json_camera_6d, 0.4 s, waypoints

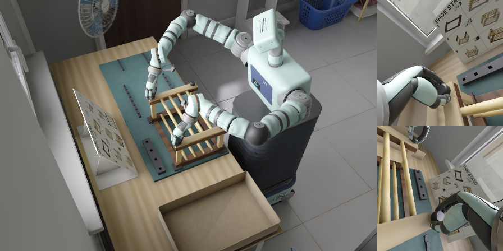R -175 -147 1806, -1 64 77, -47 68 -56, 21, tips 11 22 104, 18 55 105, 4 56 105. L -42 68 1625, 0 65 76, 69 -55 47, 21, tips 14 -23 104, 18 -57 105, 3 -56 104. Base. Camera 1489, 1 -64 -76
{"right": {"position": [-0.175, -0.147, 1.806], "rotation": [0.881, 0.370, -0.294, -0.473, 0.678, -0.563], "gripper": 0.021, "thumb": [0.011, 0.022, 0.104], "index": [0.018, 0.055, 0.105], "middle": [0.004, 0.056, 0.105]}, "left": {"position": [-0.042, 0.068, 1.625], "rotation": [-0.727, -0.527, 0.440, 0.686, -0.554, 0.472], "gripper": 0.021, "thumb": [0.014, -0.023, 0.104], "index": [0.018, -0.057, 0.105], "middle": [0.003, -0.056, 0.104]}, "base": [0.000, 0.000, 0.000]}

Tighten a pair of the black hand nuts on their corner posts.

{"right": {"position": [-0.175, -0.146, 1.803], "rotation": [0.177, 0.754, -0.633, -0.984, 0.129, -0.122], "gripper": 0.005, "thumb": [0.015, 0.039, 0.098], "index": [0.017, 0.043, 0.101], "middle": [0.004, 0.048, 0.103]}, "left": {"position": [-0.042, 0.069, 1.623], "rotation": [0.083, -0.762, 0.643, 0.996, 0.070, -0.046], "gripper": 0.005, "thumb": [0.014, -0.040, 0.099], "index": [0.017, -0.043, 0.101], "middle": [0.003, -0.052, 0.103]}, "base": [0.000, 0.000, 0.000]}
